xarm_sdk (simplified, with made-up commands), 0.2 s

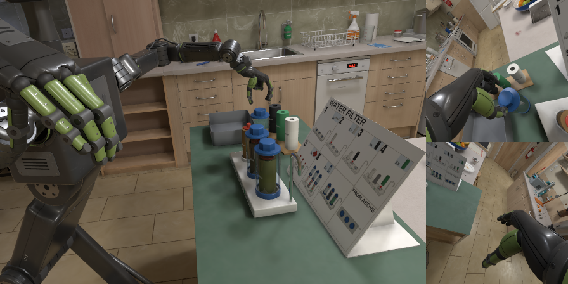R 309 -382 463, 0 0 -100, 100 0 0, 96, tips 15 -12 123, 21 106 124, 4 106 125, -13 107 122, -28 104 102. L 470 526 220, 1 -1 -100, -85 -53 0, 59, tips 15 -10 125, 23 -83 125, 6 -83 125, -10 -41 63, -22 -39 57. Base. Camera 543 -652 595, -21 88 -42, 98 19 -9
right.set_servo_cartesian([308.7, -381.5, 462.6, -179.9, 0.0, 90.0])
right.set_gripper_position(850)
right.move_thumb(14.9, -12.0, 123.1)
right.move_index(21.1, 105.6, 124.2)
right.move_middle(3.9, 106.3, 125.3)
right.move_ring(-12.5, 106.7, 121.6)
right.move_little(-28.2, 104.4, 102.2)
left.set_servo_cartesian([470.0, 526.1, 219.7, -179.8, -1.0, -58.3])
left.set_gripper_position(520)
left.move_thumb(15.0, -9.7, 124.6)
left.move_index(23.4, -83.4, 125.5)
left.move_middle(5.7, -83.4, 125.4)
left.move_ring(-10.1, -40.9, 62.8)
left.move_little(-21.6, -39.5, 57.1)
base.move(0.0, 0.0, 0.0)

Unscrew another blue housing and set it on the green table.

right.set_servo_cartesian([308.3, -381.8, 462.6, -180.0, 0.0, 90.0])
left.set_servo_cartesian([469.2, 505.5, 246.9, -179.6, -0.3, -74.8])
left.set_gripper_position(517)
left.move_thumb(15.1, -9.9, 124.7)
left.move_index(23.3, -83.2, 125.5)
left.move_middle(5.7, -83.1, 125.4)
left.move_ring(-10.1, -39.9, 65.8)
left.move_little(-21.5, -39.5, 58.4)
base.move(-0.1, 0.0, 0.0)
